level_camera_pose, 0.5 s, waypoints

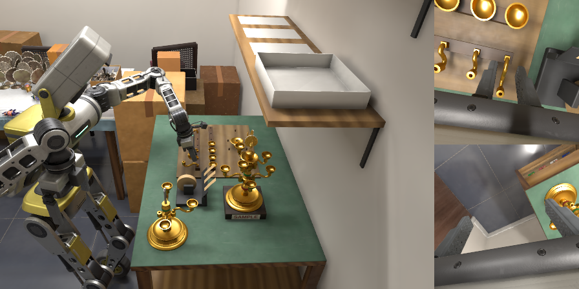R -341 618 582, 0 100 0, 21 0 98, 110. L -60 883 1134, 29 96 1, 5 0 -100, 28. Base. Camera 966, 3 58 81, 100 -5 0
R415655396500600500521500598110 L485721534529596501505500400028 B500500500

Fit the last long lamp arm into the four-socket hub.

L487732533529596501505500400028
